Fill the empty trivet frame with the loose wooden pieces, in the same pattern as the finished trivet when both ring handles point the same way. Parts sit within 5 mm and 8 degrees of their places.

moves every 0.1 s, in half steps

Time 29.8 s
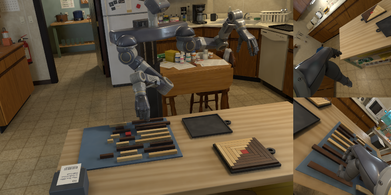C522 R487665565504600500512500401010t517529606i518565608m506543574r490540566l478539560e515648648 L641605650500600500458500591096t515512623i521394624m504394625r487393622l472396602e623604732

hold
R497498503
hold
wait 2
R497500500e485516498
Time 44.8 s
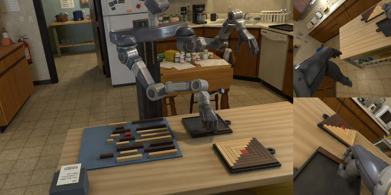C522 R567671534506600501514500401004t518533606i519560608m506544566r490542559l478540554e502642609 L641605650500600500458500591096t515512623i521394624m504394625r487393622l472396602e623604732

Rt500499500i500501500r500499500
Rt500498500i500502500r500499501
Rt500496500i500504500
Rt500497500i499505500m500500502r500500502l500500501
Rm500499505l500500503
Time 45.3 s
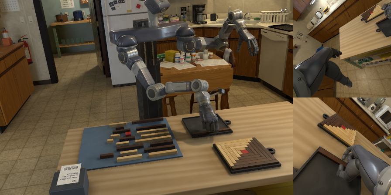C522 R567672534505600501514500401009t518529606i519563608m506544567r490541560l478540554e502642609 L641605650500600500458500591096t515512623i521394624m504394625r487393622l472396602e623604732

Rm500500506r500500502
Rm500500505r500500502l500500503
R497490500m500500503r500500502
R494480503r500500502
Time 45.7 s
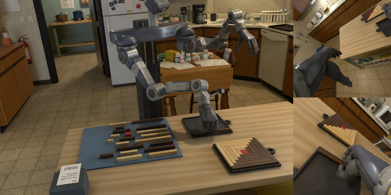C522 R567671534505600501514500401010t518529606i518565608m506544573r490541563l478540558e502642609 L641605650500600500458500591096t515512623i521394624m504394625r487393622l472396602e623604732

R477478513m500500501r500500502l500500501
R452482525r500500502
R425482540500502500500
R403482552r500500501l501499501
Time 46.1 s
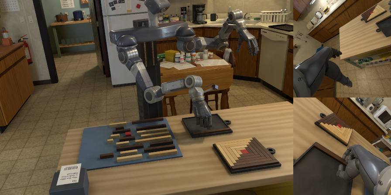C522 R557666539506600500514499401011t518529606i518565608m506544574r490541565l478540559e496649612 L641605650500600500458500591096t515512623i521394624m504394625r487393622l472396602e623604732

R395484557
R392488557
R393490558
R393494558
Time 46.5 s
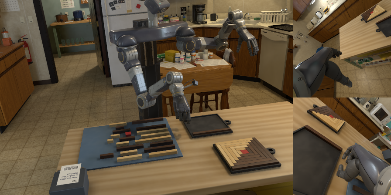C522 R534663552506600500513499401011t518529606i518565608m506544574r490540566l479539559e484661622 L641604650500600500458500591096t515512623i521394624m504394625r487393622l472396602e623604732

R393496558501502501500
R392498557
R393500556
R395502557
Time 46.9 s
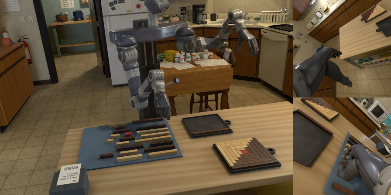C522 R511663564506600500512499401011t518529606i518565608m506544574r490540566l479539559e472668634 L641605650500600500458500591096t515512623i521394624m504394625r487393622l472396602e623604732

R400506554
R408508550501500501500
R426510538
R447510528
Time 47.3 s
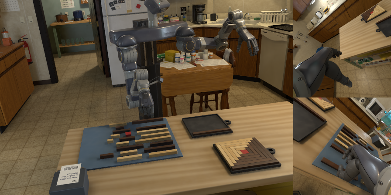C522 R493664573505600500512499401011t518529606i518565608m506544574r490540566l479539559e464670648 L641604650500600500458500591096t515512623i521394624m504394625r487393622l472396602e623604732

R471506516
R488502505
hold
hold
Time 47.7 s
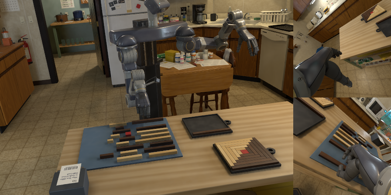C522 R488665576505600500512500401011t518529606i518565608m506544574r490540566l479539559e463671652 L641605650500600500458500591096t515512623i521394624m504394625r487393622l472396602e623604732

R499514499500502503500
R500524497
R500524500
R499520501
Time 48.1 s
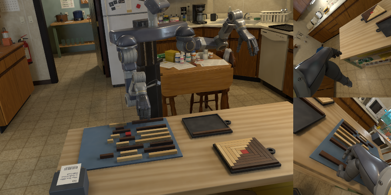C522 R488669576504600500512500401011t518529606i518565608m506544574r490540566l479539559e462670655 L641605650500600500458500591096t515512623i521394624m504394625r487393622l472396602e623604732

R499512501500500500500
R499506501
R497502500
hold
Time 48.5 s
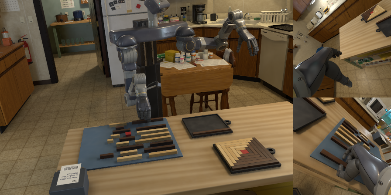C522 R488671576503600500512500401011t518529606i518565608m506544574r490540566l479539559e461670656 L641605650500600500458500591096t515512623i521394624m504394625r487393622l472396602e623604732

hold
Rt500504500i500496500
Rt499505500i500495500
Rt500504500i501495500
Rt500502500i501495500
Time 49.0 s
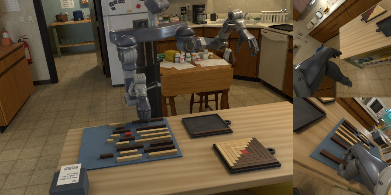C522 R488671576504600500512500401004t517533606i518561608m506544574r490540566l479539559e461670656 L641605650500600500458500591096t515512623i521394624m504394625r487393622l472396602e623604732

Rt500501500i500495500
Rt500498499i500498499
Rt500501499i500498498m500500497r500500498l500500498
Rt501501498r500500497
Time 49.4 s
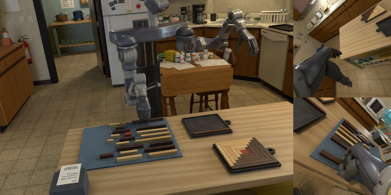C522 R488671576504600500512500401005t517532606i518559608m506544572r490540565l479539558e461670656 L641605650500600500458500591096t515512623i521394624m504394625r487393622l472396602e623604732

Rt501504499i501497499m500500497l500500497
Rm500500497r500500497
Rt500503499m500500497r500500497l501501498
R499498501m500500497l501501498
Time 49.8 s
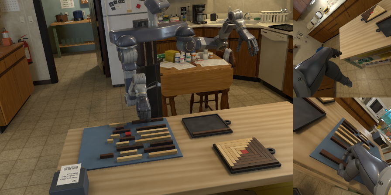C522 R488671576504600500512500401004t518533606i519559608m506544569r491540561l479540556e461670656 L641605650500600500458500591096t515512623i521394624m504394625r487393622l472396602e623604732

R499492501m500500497r499501498l500501498
R499484501
R497474500
R500466500500498500500
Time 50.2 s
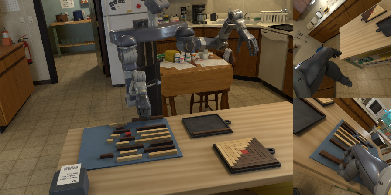C522 R488667576504600500512500401004t518533607i519559608m506544566r490541560l478540554e462671653 L641605650500600500458500591096t515512623i521394624m504394625r487393622l472396602e623604732

R520472498501490499500
R546482493501476499500
R573486490500462500500
R594486486500452500500
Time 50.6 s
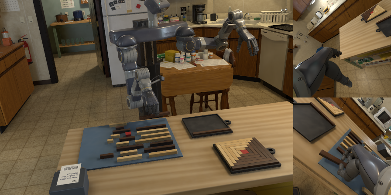C522 R498663574504600501529500404004t518533607i519559608m506544566r490541560l478540554e466670644 L641605650500600500458500591096t515512623i521394624m504394625r487393622l472396602e623604732

R601488485501448499500
R601490485501448499500
R601492485501448499500
R602494487500446497500
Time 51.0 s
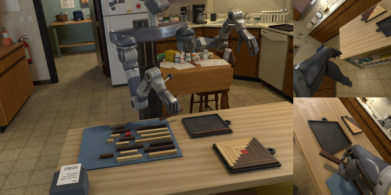C522 R524661571502600504568502427004t518533607i519559608m506544566r490541560l478540554e473666630 L641605650500600500458500591096t515512623i521394624m504394625r487393622l472396602e623604732

R602498487500446497500
R602500484500448497500
R602500484500448497500
R602500484500448497500
